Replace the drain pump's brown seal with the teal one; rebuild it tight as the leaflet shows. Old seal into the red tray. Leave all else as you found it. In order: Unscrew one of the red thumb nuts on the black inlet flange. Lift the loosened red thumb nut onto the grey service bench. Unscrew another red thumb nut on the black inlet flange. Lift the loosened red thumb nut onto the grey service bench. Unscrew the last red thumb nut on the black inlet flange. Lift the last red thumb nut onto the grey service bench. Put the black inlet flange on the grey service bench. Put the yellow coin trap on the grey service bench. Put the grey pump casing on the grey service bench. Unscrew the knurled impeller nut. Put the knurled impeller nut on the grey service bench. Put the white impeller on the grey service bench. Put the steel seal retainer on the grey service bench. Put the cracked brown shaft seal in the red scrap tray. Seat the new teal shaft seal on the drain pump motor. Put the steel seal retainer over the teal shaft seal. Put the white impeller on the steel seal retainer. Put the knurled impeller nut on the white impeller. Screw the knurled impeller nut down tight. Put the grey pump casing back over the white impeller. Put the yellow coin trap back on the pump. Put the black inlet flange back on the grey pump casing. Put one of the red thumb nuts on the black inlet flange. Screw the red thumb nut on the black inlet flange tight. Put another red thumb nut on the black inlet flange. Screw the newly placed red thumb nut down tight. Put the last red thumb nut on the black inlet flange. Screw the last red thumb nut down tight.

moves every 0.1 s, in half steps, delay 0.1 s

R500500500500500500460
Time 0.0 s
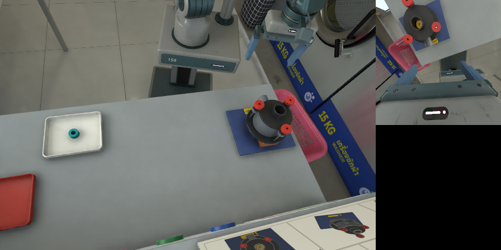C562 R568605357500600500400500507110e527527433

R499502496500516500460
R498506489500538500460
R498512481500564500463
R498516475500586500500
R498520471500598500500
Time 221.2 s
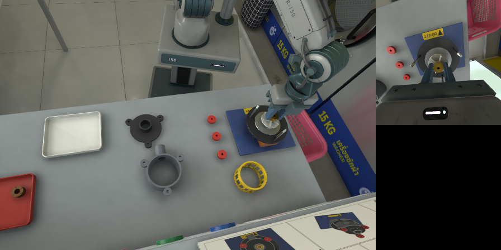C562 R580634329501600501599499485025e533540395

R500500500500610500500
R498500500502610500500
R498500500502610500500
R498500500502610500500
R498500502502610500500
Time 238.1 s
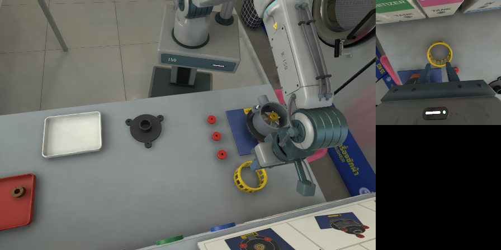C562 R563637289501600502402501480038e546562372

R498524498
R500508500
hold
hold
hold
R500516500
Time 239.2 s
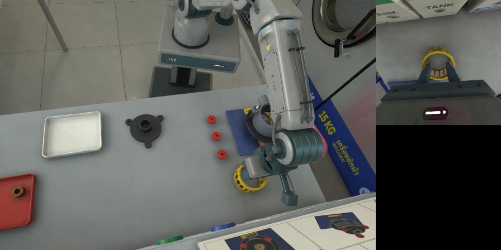C562 R563648287501600501402501480038e546565370

hold
R500496500
R500498500
hold
hold
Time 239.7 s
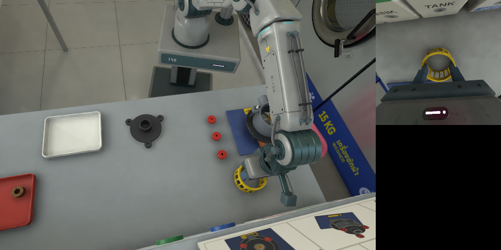C562 R563649287501600501402501480053e547565370

hold
R500490500
R500476502
R499448504
R501422506
R505402513
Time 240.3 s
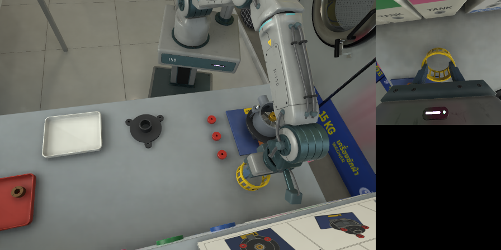C562 R563642288501600501402501480053e546563371

R510396527
R517398541
R522406554
R527420570
R532434583
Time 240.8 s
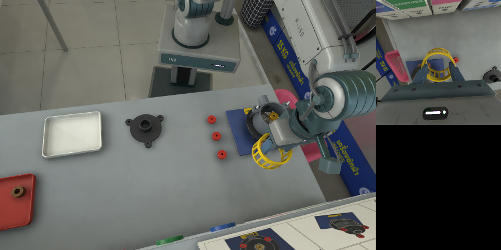C562 R567616298501600501402501481053e545552381

R538456595
R541478600
R537502597
R534522586
R524536559
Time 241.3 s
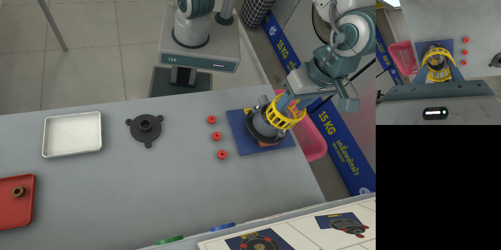C562 R578610325501600500402501481053e544537405

R514542530
R504538509
R502532502
R500518502
hold
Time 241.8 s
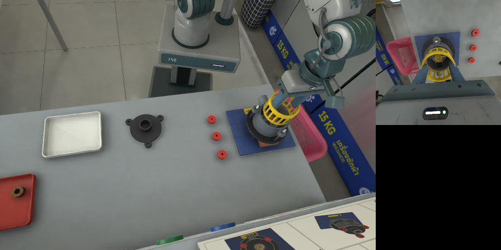C562 R580619329501600501402501481053e544536406

hold
hold
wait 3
R500506498
R500512498
R500516500
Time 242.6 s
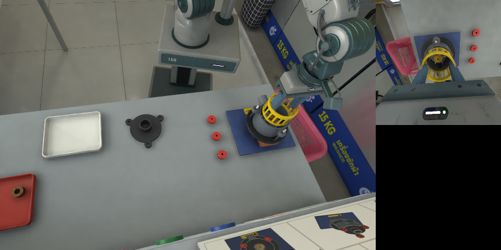C562 R580620329501600501402501481053e544536406

R500514500
R500512500
R500512500
hold
hold
